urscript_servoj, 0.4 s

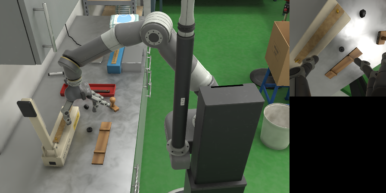R joints -78 30 -6 92 -14 70 108, 209 553 1022, -4 -2 -100, 54 -84 0, 109, tips 0 -71 176, 30 125 157, 0 61 178, -30 123 159. Torso joints 776. Base. Camera -863 333 1980, 77 -5 -63, -8 -100 -2
servoj([-1.3635, 0.5266, -0.0970, 1.6121, -0.2433, 1.2208, 1.8914])
rq_move(73)
set_thumb([0.000, -0.071, 0.176])
set_index([0.030, 0.125, 0.157])
set_middle([0.000, 0.061, 0.178])
set_ring([-0.030, 0.123, 0.159])
set_torso([0.776])
set_base([0.000, 0.000, 0.0000])

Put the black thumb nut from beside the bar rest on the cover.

servoj([-1.2728, 0.5894, 0.0053, 1.6580, -0.2954, 1.1466, 1.4596])
rq_move(123)
set_thumb([0.000, -0.057, 0.176])
set_middle([0.000, 0.042, 0.178])
set_ring([-0.030, 0.125, 0.157])
set_base([0.000, 0.000, 0.0002])
